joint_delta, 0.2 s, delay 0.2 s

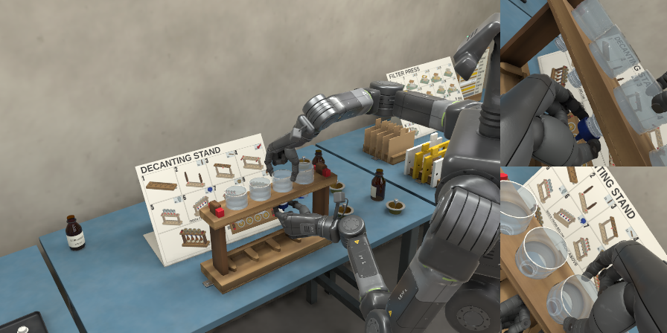R joints 87 34 -80 109 -126 91 -103, 499 -100 256, 0 0 -100, 100 -8 0, 33, tips 15 14 124, 14 78 125, 7 45 63, -10 43 56, -22 42 51. L joints 17 0 -56 95 -62 -55 164, 494 -96 160, 75 -67 -2, -66 -74 8, 14, tips 16 -27 124, 15 -67 125, 6 -45 63, -10 -43 56, -22 -42 51. Torso joints 338. Base. Camera 1 1025 910, 42 -79 -45, -89 -45 -4

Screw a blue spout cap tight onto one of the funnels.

R500500500500501500500485t501514498i502485498m500500500r500500500l500500500 L506506487487455503501487t501481494i503519494m500500500r500500500l500500500 B500500500
